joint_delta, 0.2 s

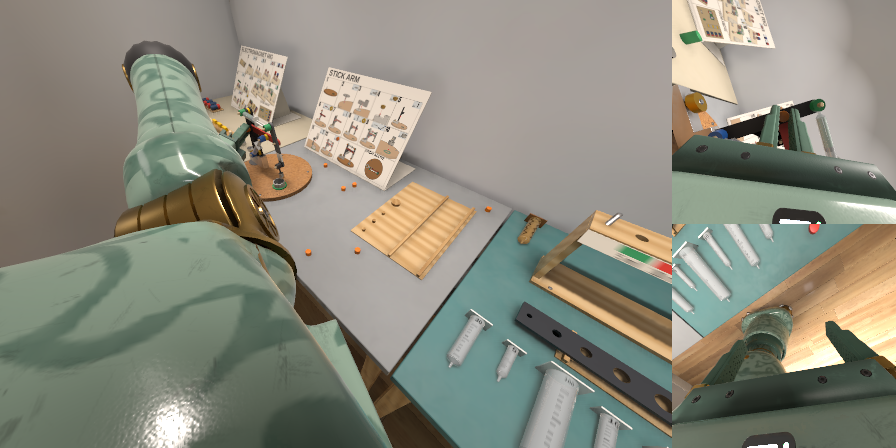R joints 127 58 -76 134 -106 131 -146, 346 -222 254, 0 0 -100, 0 -100 0, 110. L joints 29 108 -110 86 -7 -115 121, 185 823 159, 66 71 25, 16 -46 87, 14. Torso joints 203. Base. Head 66 46. Camera 161 74 456, 28 64 -72, 91 -41 0

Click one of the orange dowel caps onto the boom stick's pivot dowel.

R500499500499500500500500 L491501512498492513486486 B500500500
